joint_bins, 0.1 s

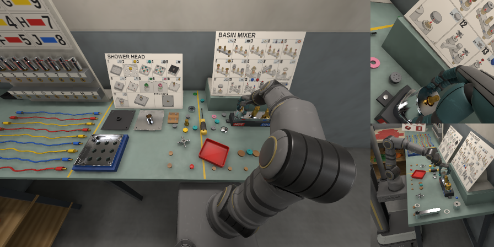R joints 36 1 11 108 22 39 -37, 477 -131 890, 0 0 -100, 100 -2 0, 48, tips 13 8 104, 20 68 105, 6 69 105. Torso joints 364. Base. Head 0 50. Camera 16 158 1331, 64 0 -77, 0 -100 0

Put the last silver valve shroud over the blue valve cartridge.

128 128 128 128 128 128 128 172 128 129 128 128 128 128 128 128 128 128 128 128 128 128 128
